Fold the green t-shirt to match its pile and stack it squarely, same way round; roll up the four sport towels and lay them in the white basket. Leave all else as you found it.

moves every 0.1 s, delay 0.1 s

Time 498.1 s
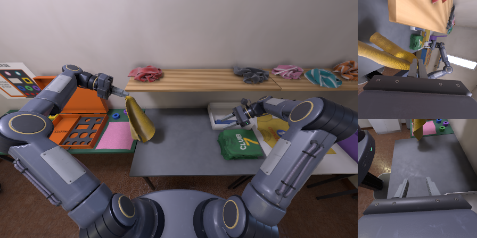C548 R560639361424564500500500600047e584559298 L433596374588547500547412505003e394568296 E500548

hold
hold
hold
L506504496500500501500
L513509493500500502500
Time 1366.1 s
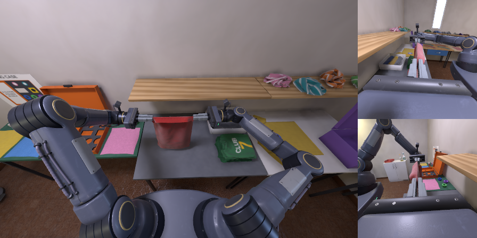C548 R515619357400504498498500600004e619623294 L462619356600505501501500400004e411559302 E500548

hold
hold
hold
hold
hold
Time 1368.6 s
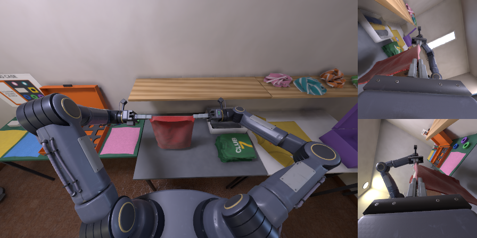C548 R516618358400503498502589546004e618606295 L461618357600503502504411454004e414559304 E500548

R501501499469501499500 L499500499469499499500
R500500498469501499500 L499501499468499499500
R500500498469501499500 L499501499469499500500
R500501499468501499500 L499501499468499500500
R500501499469501499500 L499501499468499499500
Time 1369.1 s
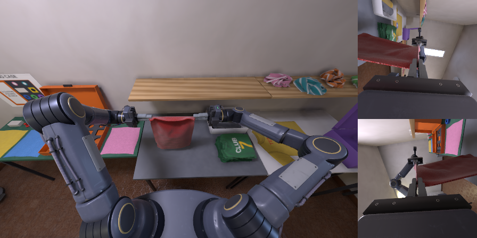C548 R516619358400503498503598483004e615595295 L461619357600504501504401517004e417559306 E500548

R501500498469501499500 L499501499469499499500e506502505
R501500498469501499500 L499500498469499499500
R500501498468501499500 L499500498468499499500
R500501498468501499500 L499500498468499499500
R500500498468501499500e495491501 L499500498468499500500
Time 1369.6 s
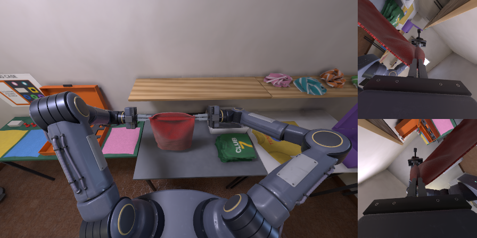C548 R516620358400503498504572431004e611588296 L461620357600503501501428569004e419559307 E500548

R501499498469502499500 L499500498468499500500
R501499498470501500500 L499499498469499499500
R500500497469501500500 L499500497469499499500
R500500498469501499500 L499500497469499499500e506500503
R501500498468501499500 L499500497468499499500
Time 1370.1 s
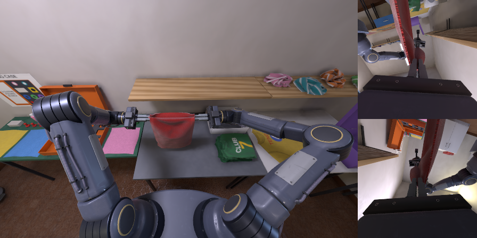C548 R516620357400503498502521402004e608582297 L461620356600503501500479598004e421559307 E500548

R501500497468501499500 L499501498469499500500e496501499
R500501497469501499500 L500501498469499500500
R500502497469501499500 L499502497468499499500
R501503498468501499500 L499503498468499499500
R501503498469501499500 L499504498469499500500
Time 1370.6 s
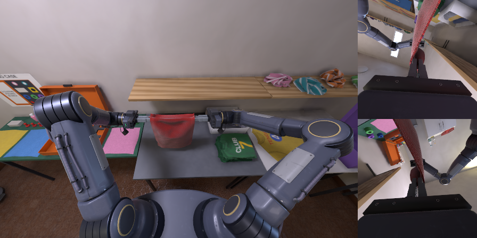C548 R516621357400503498501468405004e605578298 L461621356600503501498532595004e421559308 E500548

R500503498469501499500 L499503498468499500500
R500503497469501499500 L499503497468498499500
R501503498468501499500e496498503 L499503497469499499500e495502500
R500502498469501499500 L499502498469499499500
R500502498468501499500 L499502499468499500500
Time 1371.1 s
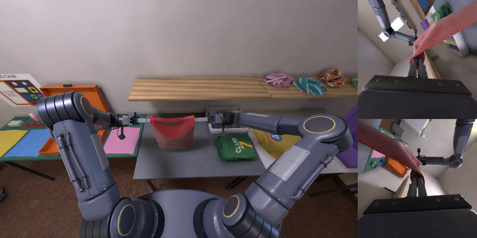C548 R516623356400503498499421439004e601575299 L461623355600503501497579561004e421560308 E500548

R501502498468501499500 L500502499469499500500
R501502499469501499500 L499502499469499500500
R501502499468502499500 L499502499468499499500
R500502500468501499500 L499502499468499499500e494503501
R500502500468501499500 L499502500468499499500
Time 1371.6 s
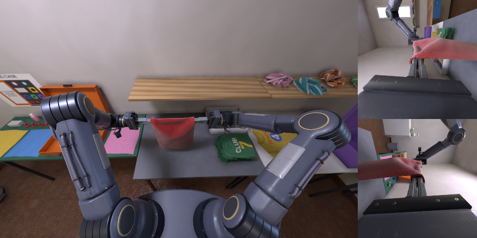C548 R516624356400503498497400494004e597572300 L461624355600503501497600506004e422561309 E500548

R500502501469501499500 L499502501468499500500
R501502501470501499500 L500502501470499500500
R501502501475501500500 L499501501476499499500
R500501501481501500500 L499501501482499499500
R500500500490501500500 L499500500490500500500
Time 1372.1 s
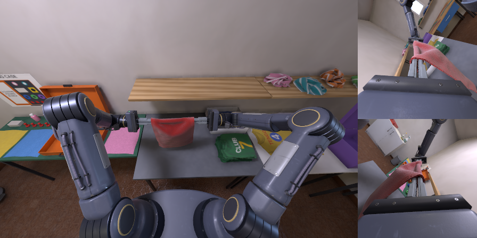C548 R516626357400503498497412548004e594571303 L461626356600503501498588453004e421562311 E500548

hold
hold
hold
hold
hold
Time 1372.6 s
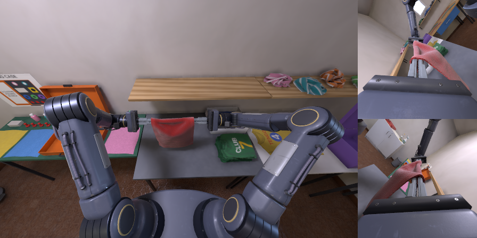C548 R516626357400503499497413550004e594571303 L461626356600503501498587450004e421562311 E500548

hold
hold
hold
hold
hold
